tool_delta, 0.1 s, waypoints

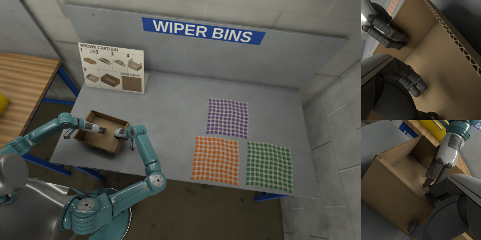R -307 1119 420, -12 99 4, -94 -13 32, 15, tips 16 36 122, 22 65 125, 5 66 125. L -467 1138 473, 1 97 25, -100 -2 9, 39, tips 15 -20 124, 21 -74 125, 4 -74 125. Base. Camera 1978, 4 90 44, 100 -5 0

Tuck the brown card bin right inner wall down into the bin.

R499500501494501499485t502521491i498479492m500489495 L502502508499501500503t500500500i501496501m500500500 B500500500
